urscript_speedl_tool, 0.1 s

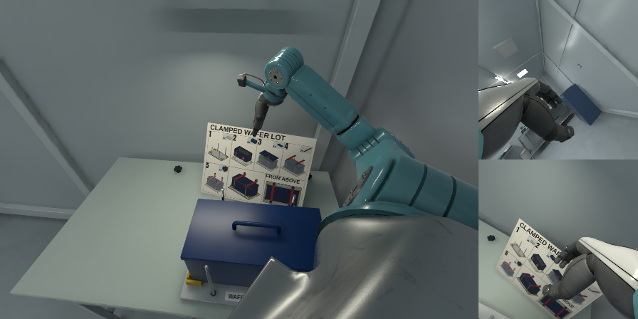R 53 361 551, -25 95 -16, 16 21 96, 50, tips 15 14 125, 21 79 126, 4 79 125. L -525 355 -24, -59 74 32, 65 67 -36, 52, tips 15 -13 124, 21 -81 126, 4 -80 125. Base. Head -50 42. Camera 1427, 0 67 74, 100 0 0

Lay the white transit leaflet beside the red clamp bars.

speedl(in_tool([-0.061, 0.141, -0.004, 0.02, 0.01, 0.38]), a=5) # right
rq_move(123) # right
set_thumb([0.000, 0.000, 0.000]) # right
set_index([0.000, 0.000, 0.000]) # right
set_middle([0.000, 0.000, 0.000]) # right
speedl(in_tool([0.000, 0.000, 0.000, 0.00, 0.00, 0.00]), a=5) # left
rq_move(116) # left
set_thumb([0.000, 0.000, 0.000]) # left
set_index([0.000, 0.000, 0.000]) # left
set_middle([0.000, 0.000, 0.000]) # left
set_base([0.000, 0.000, 0.00])
set_head([0.00, 0.00])
